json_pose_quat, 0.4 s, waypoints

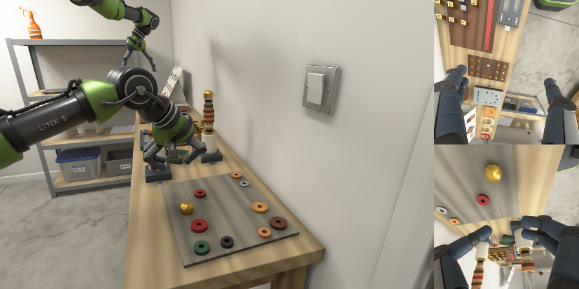R 507 -56 116, 7 39 -92, -98 18 0, 44, tips 0 -31 129, 12 30 131, -12 30 130. L 533 707 297, 0 0 -100, -100 0 0, 126, tips 0 75 145, 12 -74 147, -12 -74 147. Base. Camera 385 -601 383, 37 86 -36, 92 -40 0
{"right": {"position": [0.507, -0.056, 0.116], "rotation": [0.155, -0.627, 0.752, 0.130], "gripper": 0.044, "thumb": [0.000, -0.031, 0.129], "index": [0.012, 0.030, 0.131], "middle": [-0.012, 0.030, 0.130]}, "left": {"position": [0.533, 0.707, 0.297], "rotation": [0.002, 0.707, -0.707, 0.000], "gripper": 0.126, "thumb": [0.000, 0.075, 0.145], "index": [0.012, -0.074, 0.147], "middle": [-0.012, -0.074, 0.147]}, "base": [0.000, 0.000, 0.000]}

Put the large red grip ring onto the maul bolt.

{"right": {"position": [0.526, -0.170, 0.046], "rotation": [0.152, -0.601, 0.776, 0.116], "thumb": [0.000, -0.032, 0.129]}, "left": {"position": [0.533, 0.707, 0.298]}}
